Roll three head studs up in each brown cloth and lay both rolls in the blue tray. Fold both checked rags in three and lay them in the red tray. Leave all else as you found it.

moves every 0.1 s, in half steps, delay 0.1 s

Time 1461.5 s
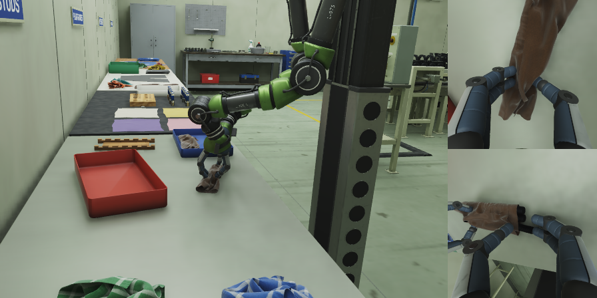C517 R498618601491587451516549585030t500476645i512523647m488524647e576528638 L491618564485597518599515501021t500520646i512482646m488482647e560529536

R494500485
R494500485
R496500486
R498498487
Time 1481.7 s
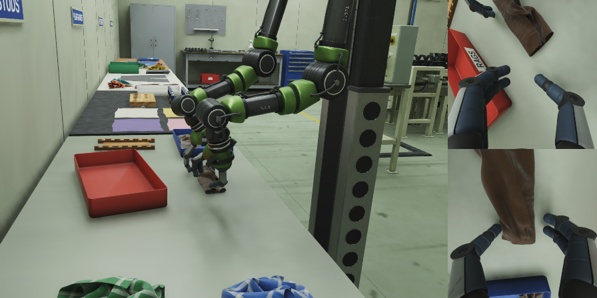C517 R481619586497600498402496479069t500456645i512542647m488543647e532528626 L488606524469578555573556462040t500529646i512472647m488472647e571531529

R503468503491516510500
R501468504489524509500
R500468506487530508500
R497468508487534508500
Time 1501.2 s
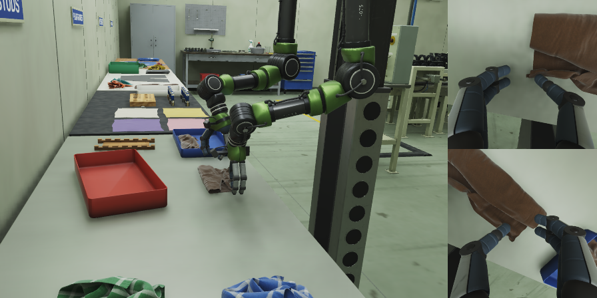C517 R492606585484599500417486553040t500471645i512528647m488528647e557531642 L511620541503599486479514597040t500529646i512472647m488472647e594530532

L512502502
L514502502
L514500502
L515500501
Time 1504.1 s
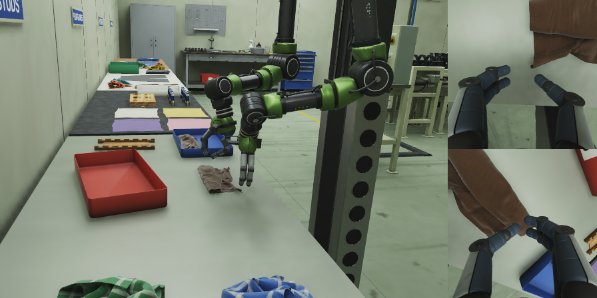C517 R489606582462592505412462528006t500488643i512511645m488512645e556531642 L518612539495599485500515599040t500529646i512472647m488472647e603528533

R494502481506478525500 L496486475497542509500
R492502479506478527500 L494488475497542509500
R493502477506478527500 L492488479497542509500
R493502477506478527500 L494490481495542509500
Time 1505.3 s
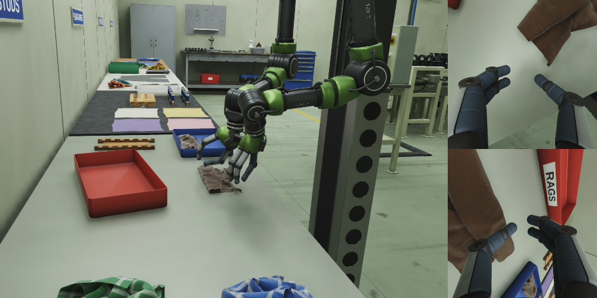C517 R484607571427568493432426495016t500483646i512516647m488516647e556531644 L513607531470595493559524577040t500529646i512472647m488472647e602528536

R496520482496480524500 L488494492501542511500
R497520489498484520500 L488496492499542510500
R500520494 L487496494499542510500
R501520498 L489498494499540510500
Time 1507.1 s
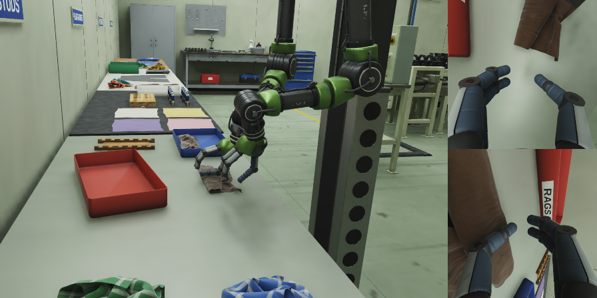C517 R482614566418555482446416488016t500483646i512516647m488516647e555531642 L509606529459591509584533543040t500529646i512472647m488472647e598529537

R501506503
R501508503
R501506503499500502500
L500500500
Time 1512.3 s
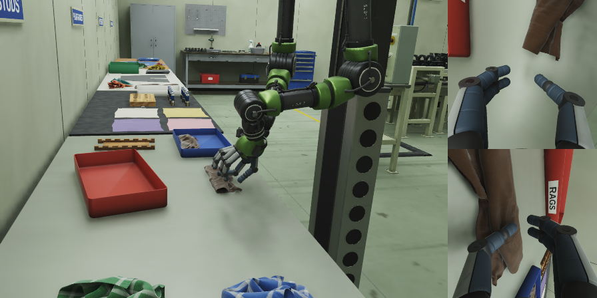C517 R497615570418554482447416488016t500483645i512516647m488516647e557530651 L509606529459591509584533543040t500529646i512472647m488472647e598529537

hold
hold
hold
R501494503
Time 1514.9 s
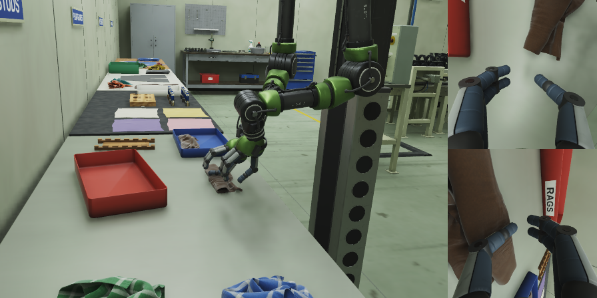C517 R489615568418554482447416488015t500484645i512516647m488516647e557531647 L509606529459591509584533543040t500529646i512472647m488472647e598529537

R506506502
R508504503
R511504504t500496501
R513502504
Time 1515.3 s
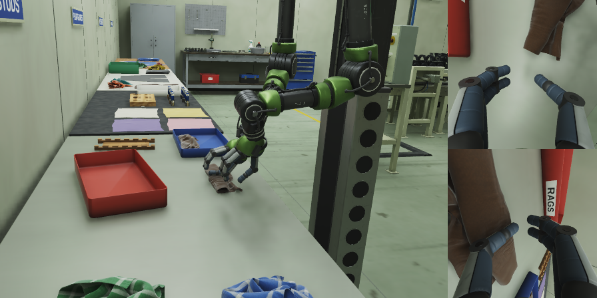C517 R490615568418555482447416488013t500486645i512516647m488516647e557531647 L509606529459591509584533543040t500529646i512472647m488472647e598529537

R515502507t500495501
R516504508t500494501
R516504508
R517504506t500493502
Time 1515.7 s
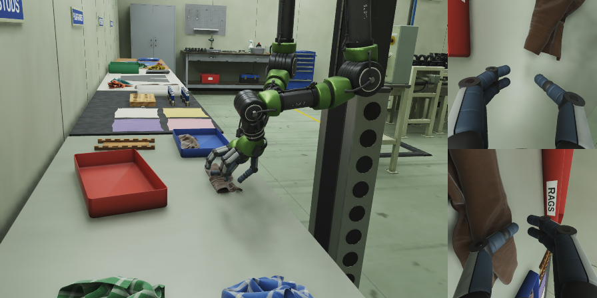C517 R492615569418555482447416488014t500485645i512516647m488516647e557531648 L509606529459591509584533543040t500529646i512472647m488472647e598529537

R517504506
R515504505t500492502
R515504507t500492502
R515504507
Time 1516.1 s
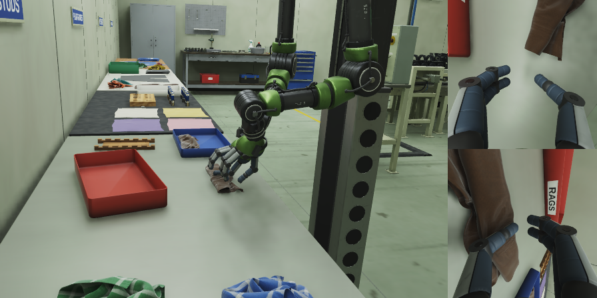C517 R494615569418555482447416488014t500485645i512516647m488516647e557531649 L509606529459591509584533543040t500529646i512472647m488472647e598529537

R516504508t500491502
R515504507
R516504508
R516504508
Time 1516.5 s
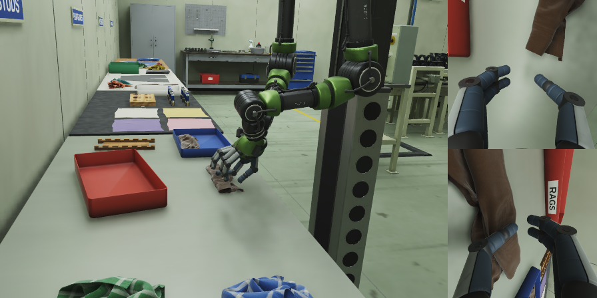C517 R496615569418555482447416488015t500484645i512516647m488516647e557531650 L509606529459591509584533543040t500529646i512472647m488472647e598529537

R516504508t500492502
R515504505t500492502
R515504505
R515504505
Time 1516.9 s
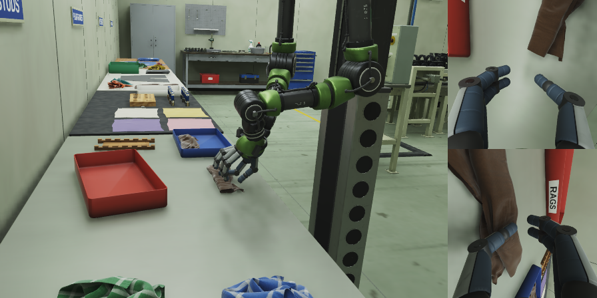C517 R498615570418555482447416488016t500483645i512516647m488516647e557530652 L509606529459591509584533543040t500529646i512472647m488472647e598529537

R515504505t500492503
R515504505
R515502505t500491503
R515502507t500491502
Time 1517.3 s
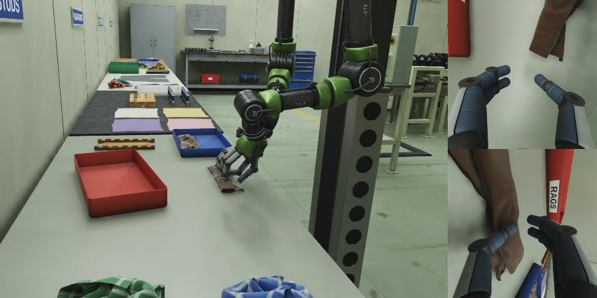C517 R500615571418554482447416488016t500483646i512516647m488516647e557530652 L509606529459591509584533543040t500529646i512472647m488472647e598529537

R515504507
R517504506
R515504505
R515504507
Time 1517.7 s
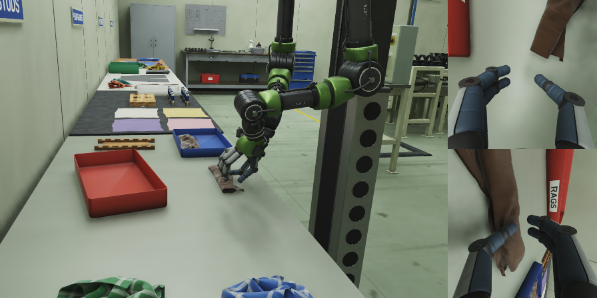C517 R503615571418554482447416488016t500483646i512516647m488516647e557530654 L509606529459591509584533543040t500529646i512472647m488472647e598529537

R511504506
hold
hold
hold
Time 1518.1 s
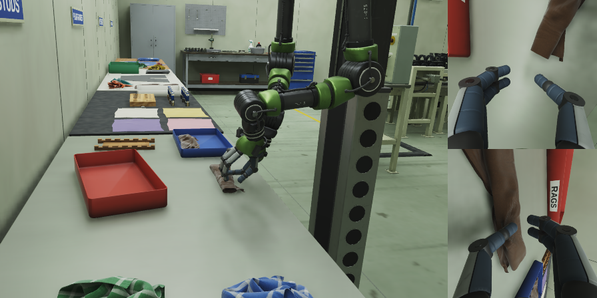C517 R504615571418554482447416488016t500483646i512516647m488516647e557530654 L509606529459591509584533543040t500529646i512472647m488472647e598529537

hold
hold
hold
R499494502
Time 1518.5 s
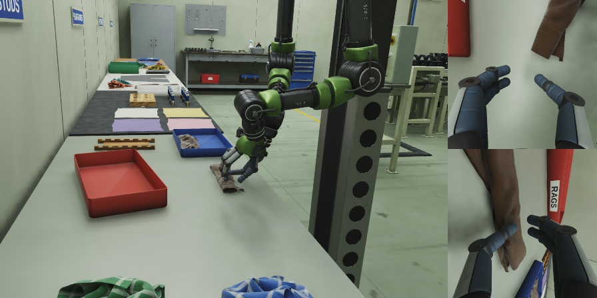C517 R504615571418554482447416488016t500483646i512516647m488516647e557530654 L509606529459591509584533543040t500529646i512472647m488472647e598529537

R499488502
R497482503t500491501
R493480502
R478484497t500497500
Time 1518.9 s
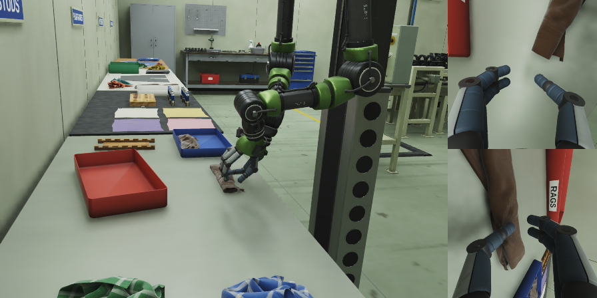C517 R504613571418555482447416488021t500478647i512516647m488516647e557530655 L509606529459591509584533543040t500529646i512472647m488472647e598529537

R463490492t500504499
R451494488500500500500t500507499
R449498489t500507499
R459504491
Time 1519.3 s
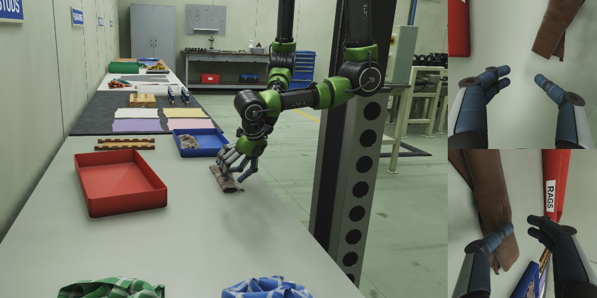C517 R499611571418555482447416488021t500478646i512516647m488516647e558530654 L509606529459591509584533543040t500529646i512472647m488472647e598529537

R472512495
R486516498
R494514498
R499512502
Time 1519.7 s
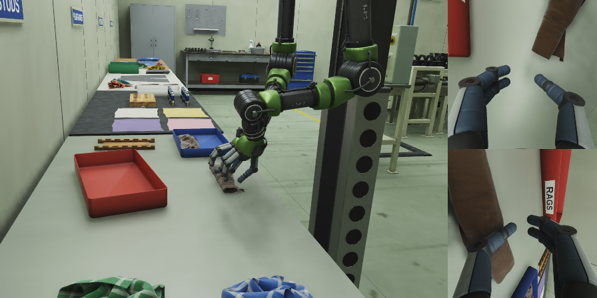C517 R494613569418555482447416488017t500482646i512516647m488516647e557531650 L509606529459591509584533543040t500529646i512472647m488472647e598529537

hold
R502502501
hold
hold
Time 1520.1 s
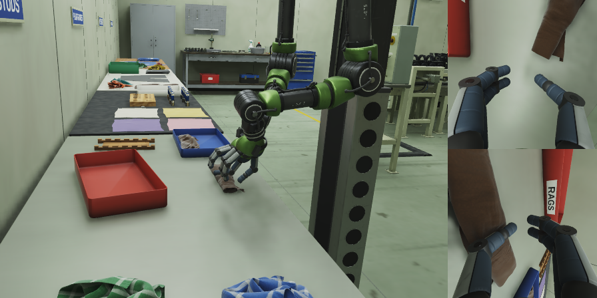C517 R494614569418555482447416488016t500482646i512516647m488516647e557531650 L509606529459591509584533543040t500529646i512472647m488472647e598529537

hold
R502502501
R502504501
R502506501
R499506502
R499506502
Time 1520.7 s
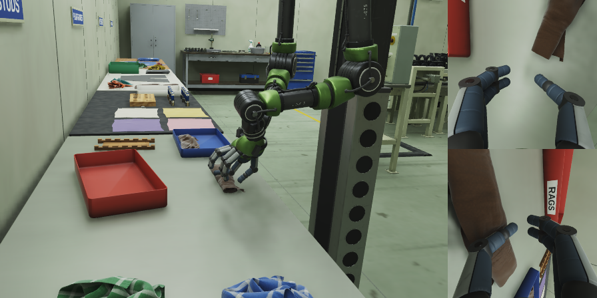C517 R494614569418555482447416488015t500484645i512516647m488516647e557531649 L509606529459591509584533543040t500529646i512472647m488472647e598529537

R501504503
R506504502
R509502503t500496501
R513502504
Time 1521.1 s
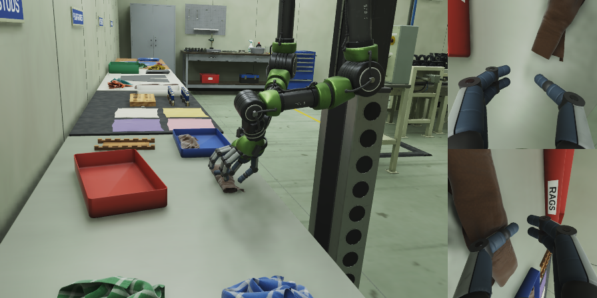C517 R494615569419555482446417488013t500485645i512516647m488516647e557531649 L509606529459591509584533543040t500529646i512472647m488472647e598529537

R515504505t500495501
R515504505
R517504506t500494502
R515502507
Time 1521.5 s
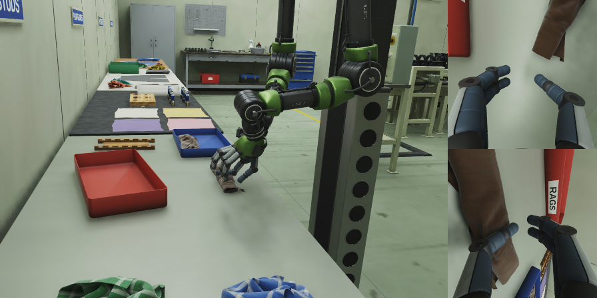C517 R496615570418555482446416488014t500485645i512516647m488516647e557530650 L509606529459591509584533543040t500529646i512472647m488472647e598529537

R516504508t500493502
R515504507
R517504506
R515504505t500493502
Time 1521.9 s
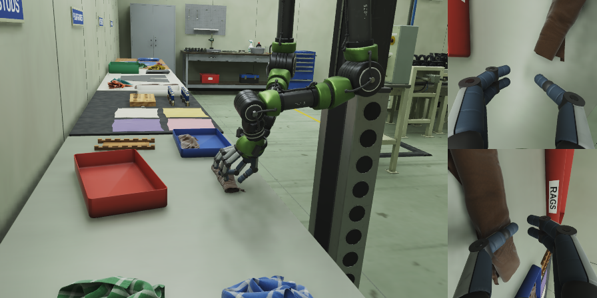C517 R498615570418555482446416488014t500485645i512516647m488516647e557530652 L509606529459591509584533543040t500529646i512472647m488472647e598529537

R517504506t500492502
R515504507
R515502507
R515504507t500491502
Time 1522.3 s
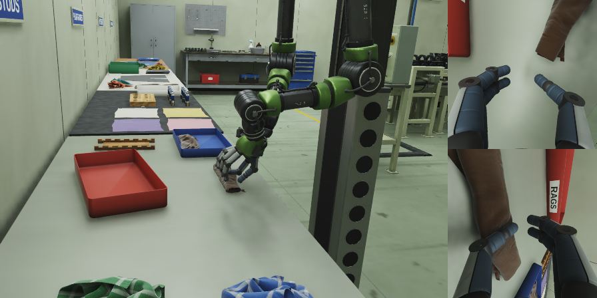C517 R500615571418555482446417488015t500484645i512516647m488516647e557530652 L509606529459591509584533543040t500529646i512472647m488472647e598529537

R515504507
R516504508
R515504507
R515504507
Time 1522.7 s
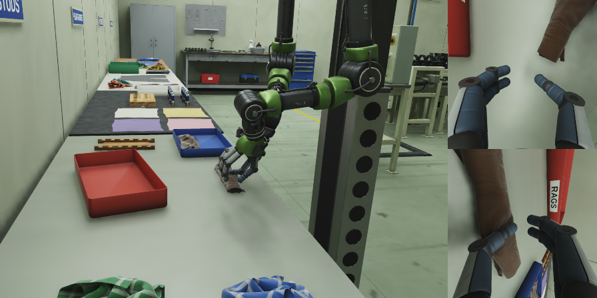C517 R503614571418555482446416488016t500483646i512516647m488516647e557530654 L509606529459591509584533543040t500529646i512472647m488472647e598529537

R515504505
R515504505
R515504505
R515502505t500492501
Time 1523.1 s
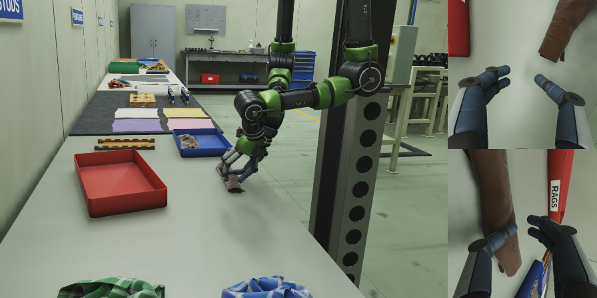C517 R505614572418555482446416488016t500483645i512516647m488516647e557530655 L509606529459591509584533543040t500529646i512472647m488472647e598529537

R515502505
R515504505
R515504505t500492502
R515502507
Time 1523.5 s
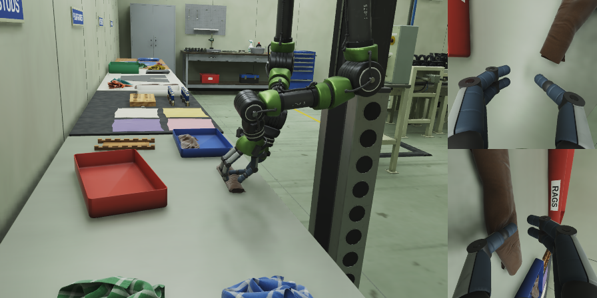C517 R507615572418555482447416488016t500482645i512516647m488516647e556530655 L509606529459591509584533543040t500529646i512472647m488472647e598529537

R515502507
R515504505
R513504506t500493502
R509504505
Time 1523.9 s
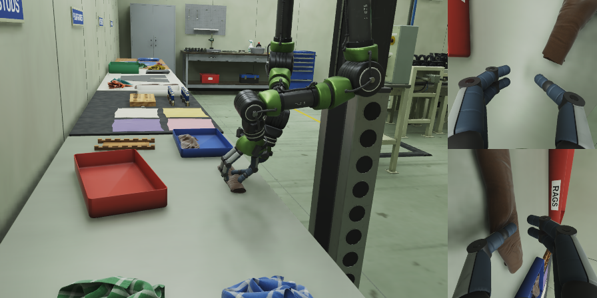C517 R509614573418555482447416488017t500482645i512516647m488516647e556530656 L509606529459591509584533543040t500529646i512472647m488472647e598529537

hold
hold
hold
R499494502t500494503
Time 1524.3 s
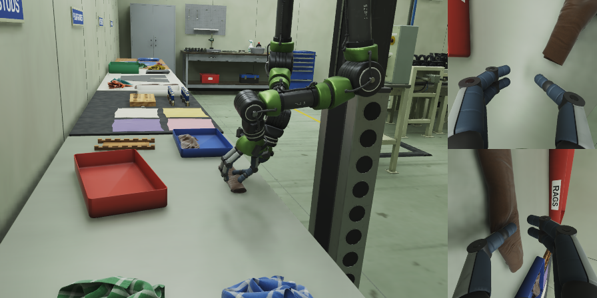C517 R510614573418555482447416488017t500482645i512516647m488516647e556530657 L509606529459591509584533543040t500529646i512472647m488472647e598529537

R499488502
R497482501
R494480500
R480482496t500499500
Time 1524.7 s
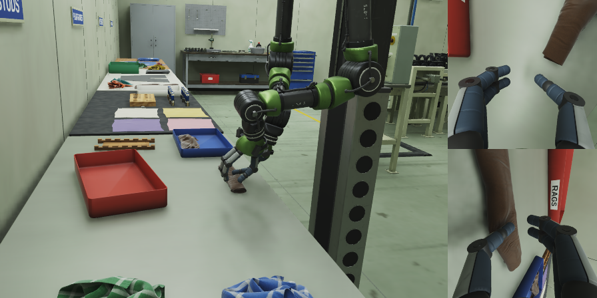C517 R509613573418555482446416488021t500477648i512516647m488516647e556530657 L509606529459591509584533543040t500529646i512472647m488472647e598529537

R466488493t500504498
R455496489t500506498
R453500489t500505498
R463508492
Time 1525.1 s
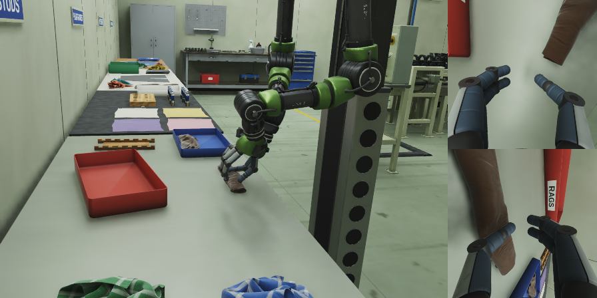C517 R503611571418555482447416488017t500481646i512516647m488516647e557530656 L509606529459591509584533543040t500529646i512472647m488472647e598529537

R476512496
R488514498
R496514499
hold
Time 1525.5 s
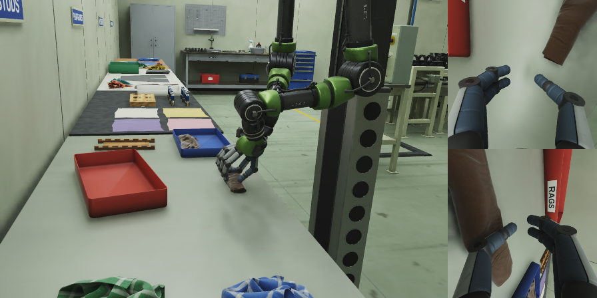C517 R500613571418555482447416488016t500482645i512516647m488516647e557530654 L509606529459591509584533543040t500529646i512472647m488472647e598529537

R500506500
hold
hold
hold
hold
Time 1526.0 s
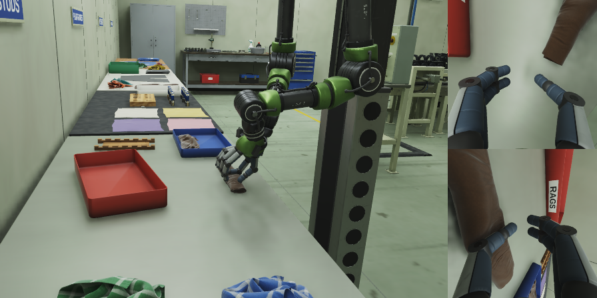C517 R500614571418555482447416488016t500482645i512516647m488516647e557530653 L509606529459591509584533543040t500529646i512472647m488472647e598529537

R502502501
hold
R502504501
R502506501
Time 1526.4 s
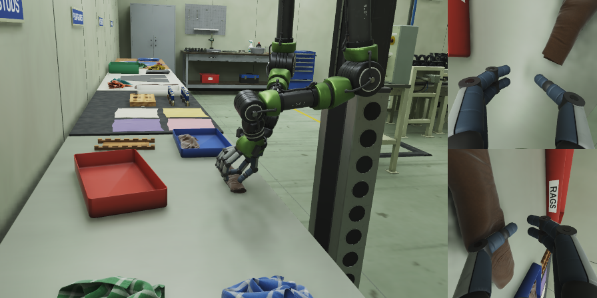C517 R500614571418555482447416488016t500483645i512516647m488516647e557530653 L509606529459591509584533543040t500529646i512472647m488472647e598529537

hold
R501506503
R503504503t500497501
R508504503
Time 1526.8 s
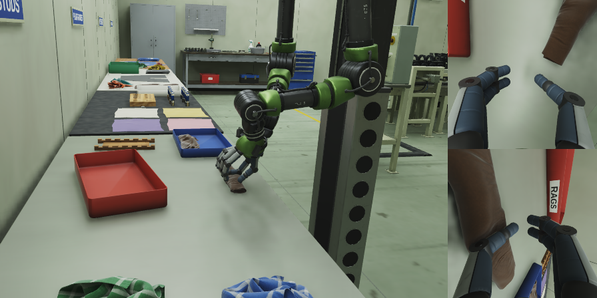C517 R500615571418555482446416488013t500485645i512516647m488516647e557530653 L509606529459591509584533543040t500529646i512472647m488472647e598529537

R511502504t500495501
R513502504
R515502505t500494502
R515504505t500494502
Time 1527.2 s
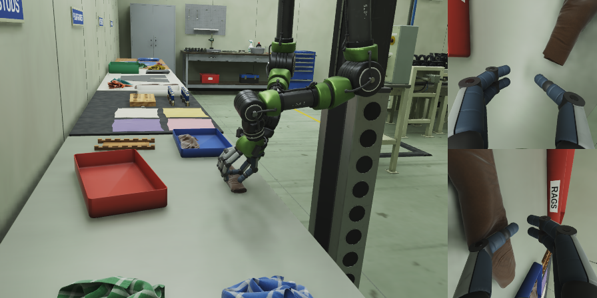C517 R502615571418555482446417488014t500485645i512516647m488516647e557530653 L509606529459591509584533543040t500529646i512472647m488472647e598529537

R517504506t500494502
R515504507t500494502
R515504507t500493502
R515504507
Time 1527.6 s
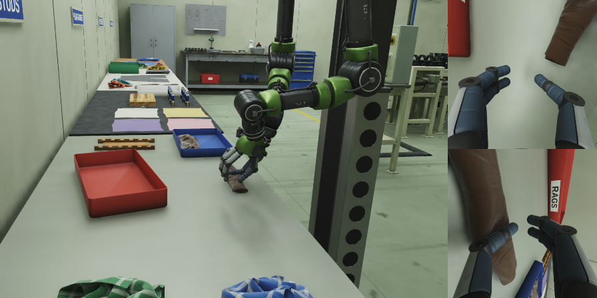C517 R504615571418555482446416488014t500484645i512516647m488516647e557530654 L509606529459591509584533543040t500529646i512472647m488472647e598529537

R515504505
R515502505t500492502
R515504505
R515504505
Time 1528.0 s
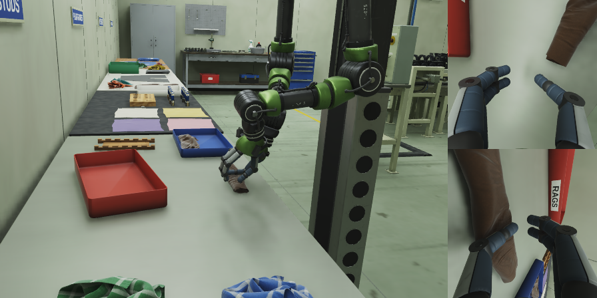C517 R506615572418555482446416488015t500484645i512516647m488516647e556530655 L509606529459591509584533543040t500529646i512472647m488472647e598529537

R515504505t500492502
R515502505
R515502505t500491502
R515502505
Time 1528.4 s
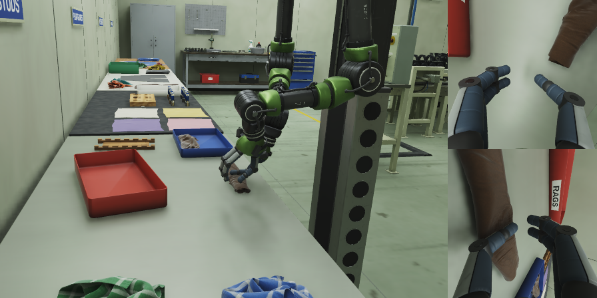C517 R509615572418555482446416488015t500483645i512516647m488516647e556530656 L509606529459591509584533543040t500529646i512472647m488472647e598529537

R515504507
R515504507
R516504508
R515504507
